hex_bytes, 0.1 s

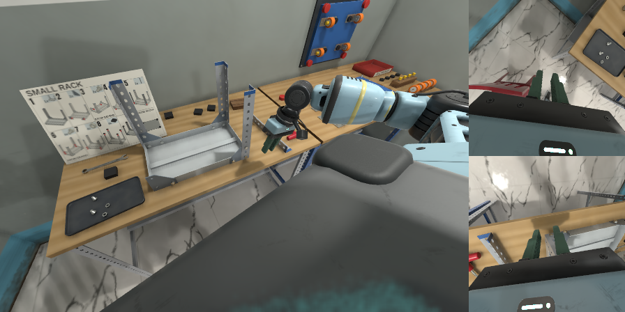R 123 451 432, -29 95 -8, -78 -28 -56, 26. L -542 335 -38, -26 94 23, 65 0 76, 18. Base. Head -35 49. Camera 576, 0 75 66, 100 0 0

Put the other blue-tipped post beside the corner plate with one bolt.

8376C97EC87D83381EC47800800800800800800D67800800800800800
